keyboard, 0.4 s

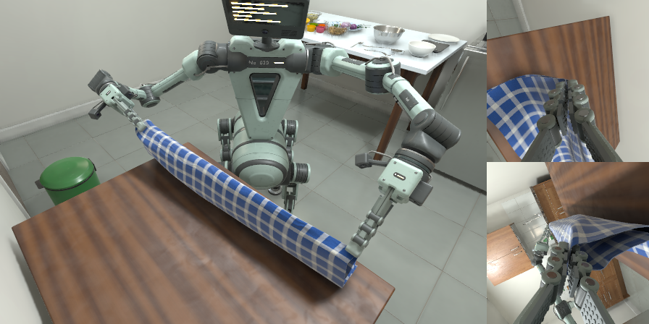R -285 440 693, 68 24 -69, 26 80 53, 2. L 210 429 293, -53 68 -50, -49 -73 -47, 2. Camera 1339, 1 63 77, 100 -2 0

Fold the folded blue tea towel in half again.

R> d4 r6 w2 i9 e3 l13 z3 L> d3 r6 x2
